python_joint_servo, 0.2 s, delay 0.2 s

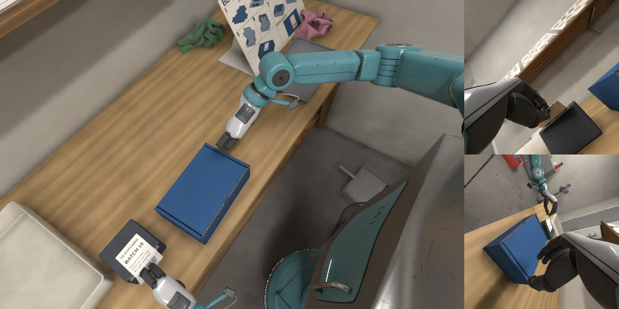R joints 46 42 -51 103 73 -56 -57, 492 -129 1007, 42 5 -91, -3 100 4, 38, tips 15 20 124, 21 74 125, 4 74 125. L joints -16 16 -9 102 -131 -21 143, 455 252 948, 86 0 -51, -51 0 -86, 0, tips 15 -42 123, 22 -52 125, 4 -52 125. Torso joints 418. Base. Camera 210 173 1628, 34 -36 -87, -81 -58 -8
right.servo_j([0.811, 0.734, -0.899, 1.791, 1.277, -0.978, -0.993])
right.gripper.move(0.038)
right.move_thumb(0.015, 0.020, 0.124)
right.move_index(0.021, 0.074, 0.125)
right.move_middle(0.004, 0.074, 0.125)
left.servo_j([-0.285, 0.276, -0.163, 1.781, -2.287, -0.359, 2.498])
left.gripper.move(0.000)
left.move_thumb(0.015, -0.042, 0.123)
left.move_index(0.022, -0.052, 0.125)
left.move_middle(0.004, -0.052, 0.125)
torso.move(0.418)
base.move(0.000, 0.000, 0.000)

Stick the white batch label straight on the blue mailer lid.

right.servo_j([0.811, 0.735, -0.899, 1.793, 1.276, -0.978, -0.992])
right.move_thumb(0.015, 0.020, 0.125)
left.servo_j([-0.510, 0.146, 0.005, 2.145, -2.207, -0.106, 2.329])
left.move_thumb(0.019, -0.068, 0.110)
left.move_index(0.019, -0.033, 0.115)
left.move_middle(0.005, -0.041, 0.119)
